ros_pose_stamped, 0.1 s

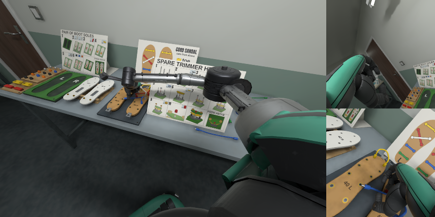R 650 -152 62, 15 9 -98, 88 -47 9, 15, tips 17 26 107, 17 68 108, 6 43 74, -10 40 66, -21 39 60. L 476 231 586, 76 0 -66, -66 0 -76, 15, tips 17 -25 107, 17 -68 108, 7 -43 75, -10 -40 66, -21 -39 60. Base. Head -30 38. Camera 124 -44 459, 60 -40 -69, -50 -86 6
right_pose: {position: {x: 0.6500, y: -0.1524, z: 0.0621}, orientation: {x: -0.853, y: -0.515, z: -0.088, w: 0.002}}
right_gripper: {position: 0.0147}
right_thumb: {thumb_x: 0.0170, thumb_y: 0.0259, thumb_z: 0.1065}
right_index: {index_x: 0.0172, index_y: 0.0681, index_z: 0.1079}
right_middle: {middle_x: 0.0065, middle_y: 0.0432, middle_z: 0.0740}
right_ring: {ring_x: -0.0100, ring_y: 0.0399, ring_z: 0.0660}
right_little: {little_x: -0.0211, little_y: 0.0387, little_z: 0.0597}
left_pose: {position: {x: 0.4758, y: 0.2313, z: 0.5857}, orientation: {x: -0.644, y: 0.643, z: -0.293, w: 0.294}}
left_gripper: {position: 0.0152}
left_thumb: {thumb_x: 0.0171, thumb_y: -0.0255, thumb_z: 0.1066}
left_index: {index_x: 0.0172, index_y: -0.0681, index_z: 0.1077}
left_middle: {middle_x: 0.0065, middle_y: -0.0433, middle_z: 0.0745}
left_ring: {ring_x: -0.0099, ring_y: -0.0401, ring_z: 0.0661}
left_little: {little_x: -0.0214, little_y: -0.0395, little_z: 0.0595}
base: {forward: 0.0000, left: 0.0000, turn_left: 0.000}
head: {pan: -0.531, tilt: 0.669}

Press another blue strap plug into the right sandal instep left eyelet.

right_pose: {position: {x: 0.6506, y: -0.1513, z: 0.0604}, orientation: {x: -0.854, y: -0.510, z: -0.099, w: 0.012}}
right_gripper: {position: 0.0145}
right_thumb: {thumb_x: 0.0167, thumb_y: 0.0257, thumb_z: 0.1066}
right_index: {index_x: 0.0167, index_y: 0.0680, index_z: 0.1079}
right_middle: {middle_x: 0.0065, middle_y: 0.0434, middle_z: 0.0742}
right_ring: {ring_x: -0.0100, ring_y: 0.0400, ring_z: 0.0659}
right_little: {little_x: -0.0212, little_y: 0.0391, little_z: 0.0594}
left_pose: {position: {x: 0.4759, y: 0.2316, z: 0.5855}, orientation: {x: -0.644, y: 0.643, z: -0.293, w: 0.294}}
left_gripper: {position: 0.0153}
left_thumb: {thumb_x: 0.0168, thumb_y: -0.0253, thumb_z: 0.1066}
left_index: {index_x: 0.0167, index_y: -0.0681, index_z: 0.1076}
left_middle: {middle_x: 0.0065, middle_y: -0.0433, middle_z: 0.0746}
left_ring: {ring_x: -0.0100, ring_y: -0.0403, ring_z: 0.0656}
left_little: {little_x: -0.0212, little_y: -0.0395, little_z: 0.0596}
base: {forward: 0.0000, left: 0.0001, turn_left: 0.000}
